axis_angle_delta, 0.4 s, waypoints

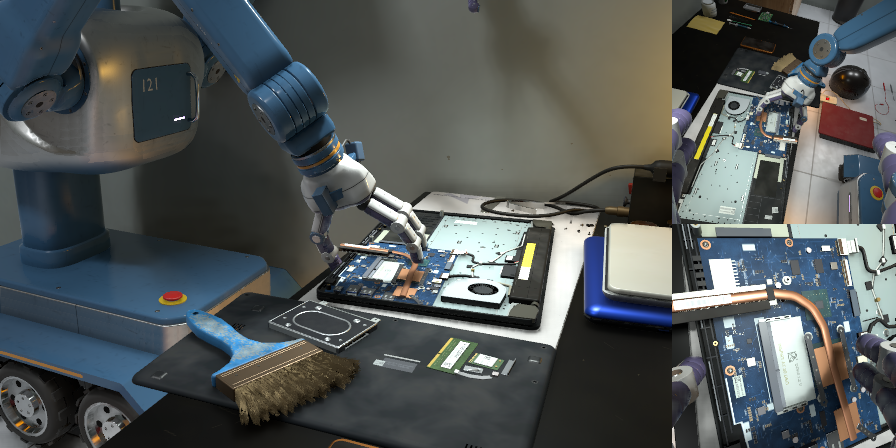R 631 -177 38, 33 37 -87, 94 -5 33, 108, tips 0 -65 145, 12 60 147, -12 59 147. L 613 52 365, 9 -82 -57, -98 -18 11, 126, tips 0 75 145, 12 -74 147, -12 -74 147. Camera 936 -958 349, -40 86 -31, 91 42 -1

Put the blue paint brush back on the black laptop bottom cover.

right position: -2.3 -0.2 1.7; rotation: 0.06 -0.86 -0.51 1.4; gripper: 11.9; thumb: 0.0 0.2 0.5; index: 0.0 1.4 0.0; middle: 0.0 1.4 -0.1
left position: 0.1 0.0 -0.1
